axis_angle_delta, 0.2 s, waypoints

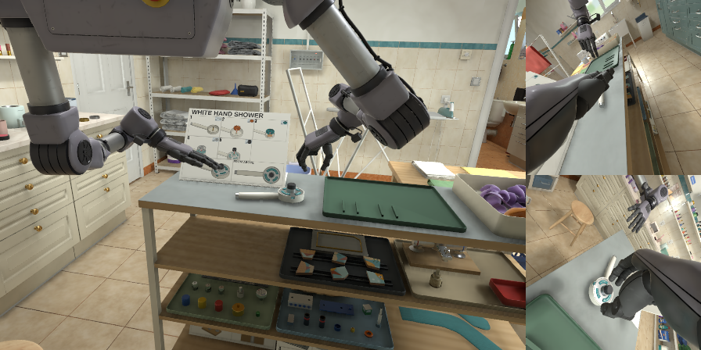R 411 -373 145, 30 -1 -96, 0 100 -1, 42, tips 15 18 125, 23 75 125, 5 75 125, -11 40 66, -27 37 59. L 365 29 105, -6 -18 -98, -12 98 -18, 29, tips 55 -104 74, 30 -143 97, 5 -153 102, -20 -144 98, -44 -120 88. Base. Camera -590 -206 459, 94 0 -33, 1 -100 3

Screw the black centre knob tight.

right position: -0.7 -0.6 0.4; rotation: 0.21 -0.52 0.83 3.0; thumb: 0.0 0.0 0.0; index: 0.0 0.0 0.0; middle: 0.0 0.0 0.0; ring: 0.0 0.0 0.0; little: 0.0 0.0 0.0
left position: 0.0 0.0 0.0; rotation: 0.33 0.85 -0.40 0.3; gripper: 2.9; thumb: 0.0 0.0 0.0; index: 0.0 0.0 0.0; middle: 0.0 0.1 0.1; ring: 0.0 0.0 0.0; little: 0.0 -0.2 -0.3
base: 0.0 0.0 0.0
